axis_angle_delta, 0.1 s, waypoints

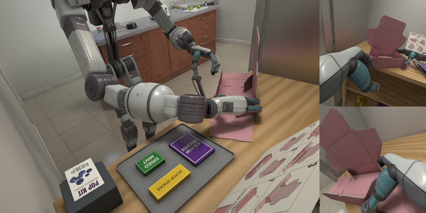R 778 45 925, -41 76 -50, 88 47 -1, 119, tips 22 -22 146, 30 141 145, 6 141 147. L 512 203 937, 46 -59 -66, -85 -51 -14, 64, tips 22 -16 153, 30 -100 155, 5 -100 155. Base. Camera 1120 -558 1363, -68 49 -54, 65 75 -14

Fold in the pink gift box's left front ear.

right position: 0.0 0.1 -0.3; rotation: -0.66 0.75 0.06 1.1; thumb: 0.0 1.8 0.5; index: -0.2 -1.1 0.4; middle: -0.1 -1.0 0.2
left position: -0.1 -0.1 -2.3; rotation: 0.35 -0.26 -0.90 1.9; gripper: 6.4; thumb: 0.0 0.0 0.0; index: 0.0 0.1 0.0; middle: 0.0 0.0 0.0
base: 0.0 0.1 0.0
